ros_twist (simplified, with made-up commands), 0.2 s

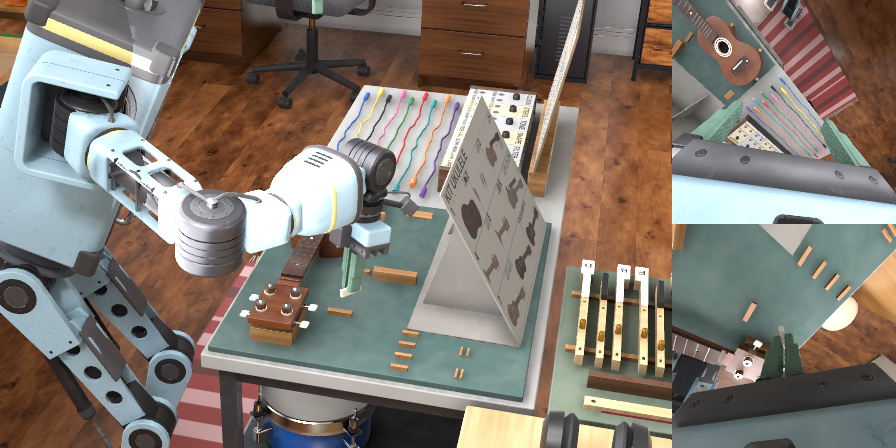R 474 -287 918, -10 -9 -99, 59 -81 2, 5. L 366 282 1210, 0 0 -100, -42 91 0, 110. Base. Camera 494 -1782 1878, -3 87 -49, 100 4 1

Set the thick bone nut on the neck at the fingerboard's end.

right_twist: {linear: {x: -0.091, y: 0.071, z: 0.000}, angular: {x: -0.04, y: 0.00, z: 1.92}}
right_gripper: {position: 0.000}
left_twist: {linear: {x: 0.000, y: 0.000, z: 0.000}, angular: {x: 0.00, y: 0.00, z: 0.00}}
left_gripper: {position: 0.110}
cmd_vel: {linear: {x: 0.000, y: 0.000}, angular: {z: 0.00}}
